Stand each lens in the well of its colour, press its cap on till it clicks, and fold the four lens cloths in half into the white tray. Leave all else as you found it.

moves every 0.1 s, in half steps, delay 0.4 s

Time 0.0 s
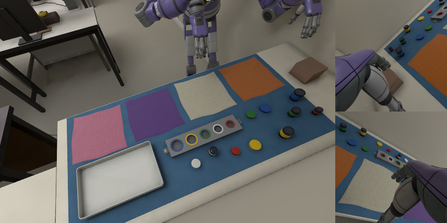C557 R529620414500600500510500401096t515488623i521606624m504606625r487607622e463602467 L645618431500600500489500599096t515512623i521394624m504394625r487393622e647630497

hold
B501499501
B504496502
B509491504
B514486507
B519482510
B523479512
B527475513
B530471515
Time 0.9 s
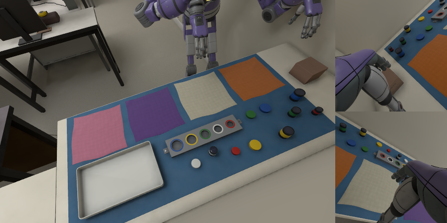C557 R529620413500600500511500401096t515488623i521606624m504606625r487607622e462602464 L645618431500600500489500599096t515512623i521394624m504394625r487393622e646630496

B534468517
B537466518
B538465518
B540462520
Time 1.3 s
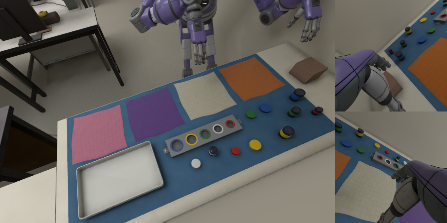C557 R525620402500600500514500401096t515488623i521606624m504606625r487607622e457602451 L641618423500600500486500599096t515512623i521394624m504394625r487393622e640630489

B541461521
B542461521
B541462521
B541462521
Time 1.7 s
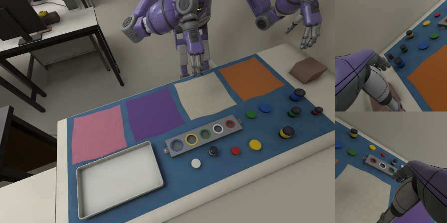C557 R520620384500600500519500402096t515488623i521606624m504606625r487607622e450602431 L635618412500600500481500598096t515512623i521394624m504394625r487393622e631630477

B540463520
B539464519
B536466518
B534468517
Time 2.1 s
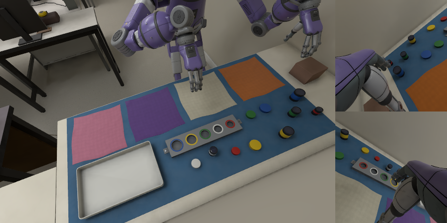C557 R516620363500600500525500403096t515488623i521606624m504606625r487607622e443602405 L629618397500600500475500597096t515512623i521394624m504394625r487393622e621630463

B531471515
B527474514
B522478511
B519482510
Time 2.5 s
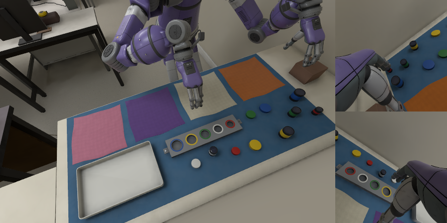C557 R513620343500600500530500405096t515488623i521606624m504606625r487607622e438602382 L624618384500600500469500595096t515512623i521394624m504394625r487393622e612630449

B515486507
B510491505
B505495503
hold
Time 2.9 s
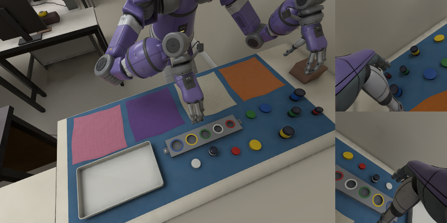C557 R512620329500600500534500406096t515488623i521606624m504606625r487607622e435602364 L621618374500600500466500594096t515512623i521394624m504394625r487393622e607630439

hold
hold
hold
hold
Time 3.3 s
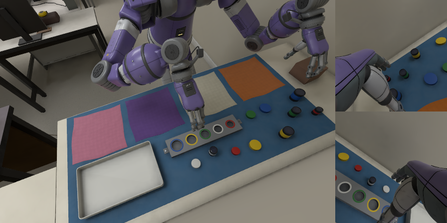C557 R512620323500600500536500407096t515488623i521606624m504606625r487607622e434602357 L620618370500600500464500593096t515512623i521394624m504394625r487393622e605630435

hold
Ri501500500r500489501
Ri502500500m501500500r500458494
Ri502500500m502500500r502437467
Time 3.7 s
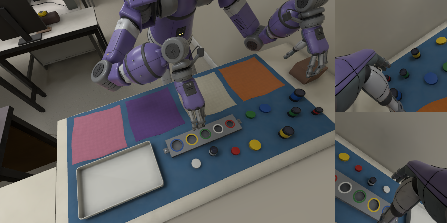C557 R512620324500600500536500407096t515488623i521606624m504606625r487607622e434602358 L620618371500600500464500593096t515512623i521394624m504394625r487393622e605630435

Rm502500500r503449447
Rr502477457
Rr501496479
Rr500499493
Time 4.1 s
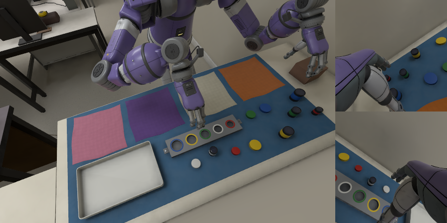C557 R512620324500600500536500407096t515488623i522605624m504606625r487577620e434602357 L620618371500600500464500593096t515512623i521394624m504394625r487393622e605630435

Rr500500495
hold
Rr500501498 Li501500500r500511501
Li502500500m501500500r500542494
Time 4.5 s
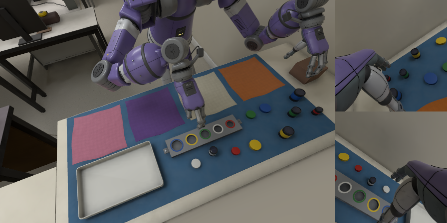C557 R512620324500600500536500407096t515488623i523606624m506606625r490540571e434602357 L620618371500600500464500593096t515512623i521394624m504394625r487393622e605630435

Li502500500m502500500r502563467
Lr503551448
Lr503524456
Lr501504478
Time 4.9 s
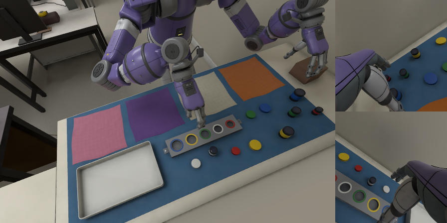C557 R512620324500600500536500407096t515488623i523606624m506606625r490540566e434602357 L620618371500600500464500593096t515512623i522395624m504394625r487400622e605630435

Lr500501493
Ri501498501 Li501502501r500499496
R501502498t500506501i501491501m500494500 L503502499t500494501i501509501m500506500r500499497
R505506496500498500500t500511501i500486501m500488500 L505506498500498500500t500489501i500514501m500512500e508498511
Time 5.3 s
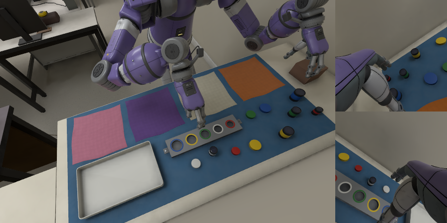C557 R512620324500600500536500407096t515488623i523606624m506606625r490540566e434602357 L620618371500600500464500593096t515512623i523394624m506394625r490460572e605630435

R509512491t500511501i500488500m500488500 L510510498t500489501i500512500m500512500e511496519
R512516486500496500500t500512500i500490500m500488500 L513514497500496500500t500488500i500504500m500512500e511498522
R516520481500494500500t500513500i500490500m500488500 L516518495500494500500t500494500i500504500m500505500e512496524
R520524479500494500500t500511500i500495500m500489500 L519526494500494500500t500495500m500505500e516496531
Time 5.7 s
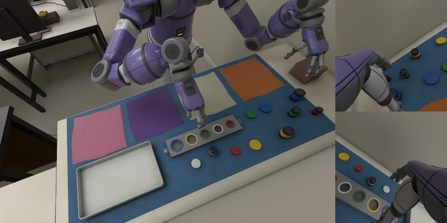C557 R512620323500600500536500407095t515491624i524599626m506603625r490540566e434602357 L620618370500600500464500593095t515509624i524401626m506397625r490460567e605630435

R523528476500492500500t500506500i500496500m500495500 L525528495500492500500t500494500i500504500r500500499e512496529
R525534472500492500500t500505500i500498500m500498500 L528532494500492500500t501483500i500508500m500508499r500500497
R527536469498490499500t501517498i499490499m500493498r500500498 L529534492500490500500t500495500i500502500m500502500r500500499
R529538465498490499500t500504500i500498500m500497500r501500500 L530536490500490500500t500504500i500498500m500499500r500500501
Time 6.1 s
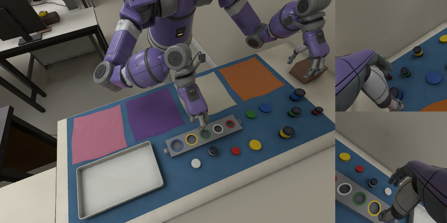C557 R515624320500600500539500408064t515507624i524585626m506587625r490540566e436604357 L623622370500600500461500592071t515496624i524410626m506410625r490460566e607629439

R528538467500492500500t500497500i500501500m501500500r500500501 L530534490498490499500
R529536470500492500500m500503501r500500501 L530534493498492499500
R529536470498490499500 L530536493500492500500
R528536467498490499500t500498500 L530536493500490500500
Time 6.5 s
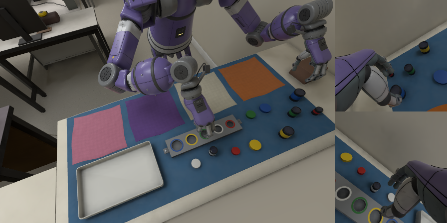C557 R520631314500600500545500411045t516519624i523578625m506580624r490540565e439606357 L628628368500600501455499589056t516486624i524416626m506415625r490460564e608629443

R526534471498492499500 L527532491500490500500
R523530473500492500500 L524528492500492500500
R520524479 L521522495501494498500
R515518483499496497500 L517518497499496497500
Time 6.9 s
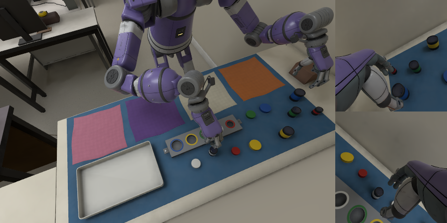C557 R526639308500600500551500414054t515513624i524581625m506582625r490540566e445608356 L635636366500600500450499586066t515494624i524412626m506412625r490460566e607631445

R511514488498496499500 L513514497498496499500
R507512490 L508510497
R505506494500498500500 L505504498500498500500
L503502499
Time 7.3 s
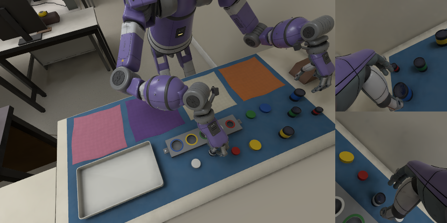C557 R530645302499600501555501416054t515512624i524581625m506582625r490540566e450609355 L639641365500600501445499584066t515494624i524412626m506412625r490460566e606632445

L500500500
hold
hold
R500506500 L500506500
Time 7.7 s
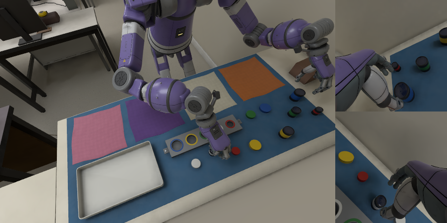C557 R532647301500600500556500417054t515512624i524581625m506582625r490540566e452609355 L641643365500600500444500583066t515494624i524412626m506412625r490460566e606632445

R500514500 L500514500
R499526502 L500528500
R499536502 L500538500
R500542500 L499544502
R500542500 L499544502
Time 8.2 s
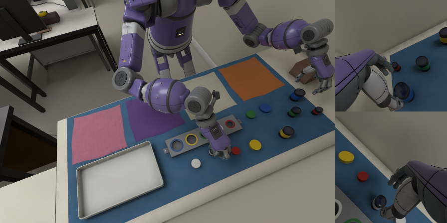C557 R532647301500600500557500418054t515512624i524581625m506582625r490540566e452610355 L641643365500600500444500583066t515494624i524412626m506412625r490460566e606632445

R500532500 L500536500
R499526502 L500526500
R500514500 L500516500
R500506500
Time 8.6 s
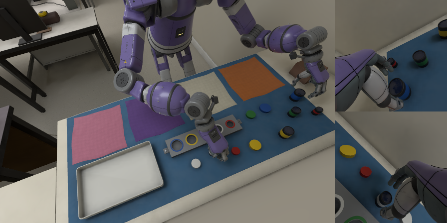C557 R532655301500600500557500418054t515512624i524581625m506582625r490540566e452612357 L641651365500600500444500583066t515494624i524412626m506412625r490460566e604634447

hold
hold
Rt500504500i500497500m500497500 Lt500497500i500502500m500503500
Rt500506500i500495500m500495500 Lt500495500i500504500m500505500
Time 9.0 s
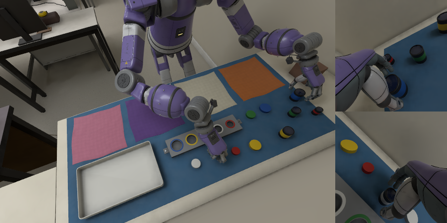C557 R532659301500600500557500418054t515512624i523581625m506582625r490540566e452614358 L641656365500600500444500583066t515494624i524412626m506412625r490460566e602636449

hold
Rt500504500i500495500m500495500 Lt500495500i500504500m500505500
Rt500504500i500495500m500495500 Lt500496500i500504500m500505500
Ri500495500m500495500 Lt500496500i500504500m500505500
Rt500503500i500495500m500495500 Lt500496500i500505500m501505500
Rt500504500i500495500m500495500 Lt500496500i500505500m501505500
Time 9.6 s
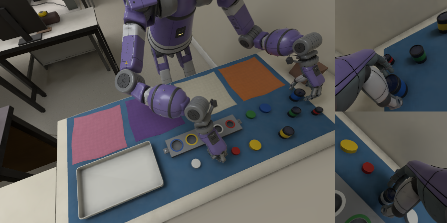C557 R532659301500600500557500418044t515517624i523577625m506577625r490540566e452614358 L641656365500600500444500583058t515489624i524416626m506417625r490460566e602636449

Ri500495500m500495500 Lt500496500i500505500m500505500
Rt500504500i500495500m500495500 Lt500496500i500506500m500505500
Rt500504500i500495500m500495500 Lt500496500i500506500m500505500
Rt500499500i500499500m500495500 Lt499500500i500506500m500499500
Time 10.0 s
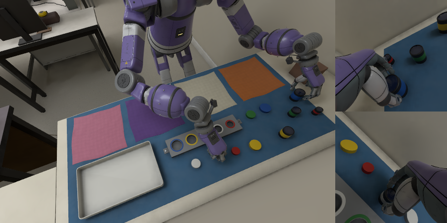C557 R532659301500600500557500418035t515521624i523570625m506571625r490540566e452614358 L641656365500600500444500583047t515485624i524421626m506423625r490460566e602636449

Rt500505499i500497499m500498499 Lt500499500i500501500m500501500
Rt501512497i499495498m500496498r500500497 Lt500492499i500503499m500504499r500500499
Rt501519496i499492498m500494497 Lt501485497i499506498m500508498r500500497
Rt501518496m500493497r500500497 Lt501487497m500506498
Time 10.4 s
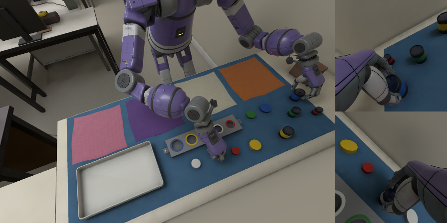C557 R532659301500600500557500418027t515524625i524566626m506566626r490540566e452614358 L641656365500600500444500583039t515482625i524427626m507427626r490460566e602636449

Ri499491498m500492497r500500497 Lt501487498i499507499m499507498r500500497
Rm500491497 Lr500500497
Ri499490497r500500497
Lr500500497
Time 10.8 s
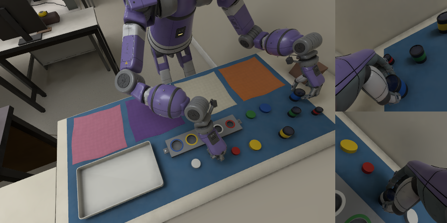C557 R532659301500600500557500418025t515526624i524566625m506565625r490540563e452614358 L641656365500600500444500583037t515480624i524428625m507427625r490460564e602636449

Rr500501497
Lr500499497
R500494500
R500488500r500501498
R500478500e500500500 Lr500499498
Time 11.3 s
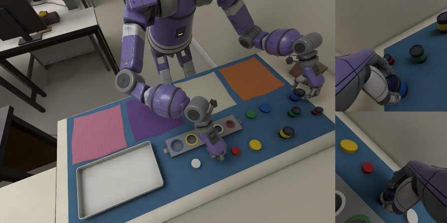C557 R532659301500600500557500418025t515525624i524565625m506565625r490540560e452614358 L641656365500600500444500583037t515480624i524428626m506428625r490460560e602636449

R499474502
R502468505
R504464509
R510468525t502517496r500501500
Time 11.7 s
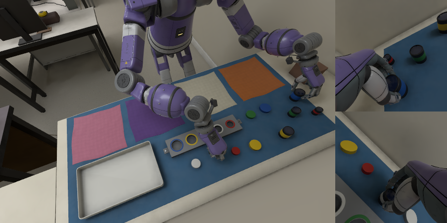C557 R532658301500600500557500418025t515525624i524565625m506565625r490541557e452614357 L641656365500600500444500583037t515480624i524428626m506428625r490459558e602636449

R514474539
R517484547
R519492550
R519500550
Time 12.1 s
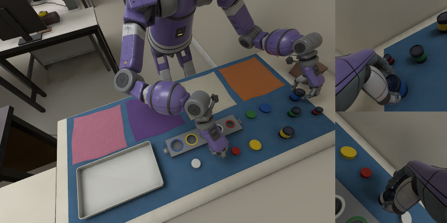C557 R532652302500600500557500418025t515525624i524565625m506565625r490542556e452612357 L641656365500600500444500583037t515480624i524428626m506428625r490458556e602636449

R520502553
R519502550
R517504549
R516508544
